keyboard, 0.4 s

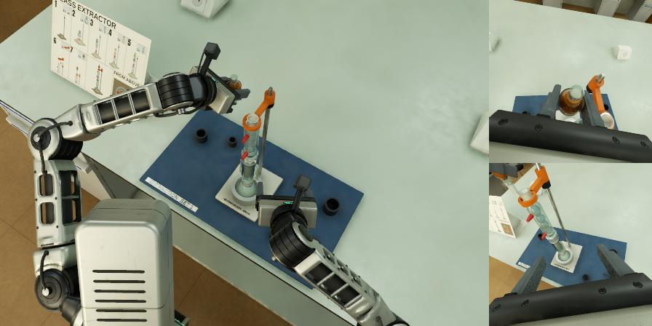R 107 803 372, 3 62 79, 100 0 -4, 90. L 5 739 601, 57 61 55, 69 0 -72, 34. Camera 1193, 2 88 48, 100 -3 0

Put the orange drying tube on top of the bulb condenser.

L> d37 r33 s49 e5 x5
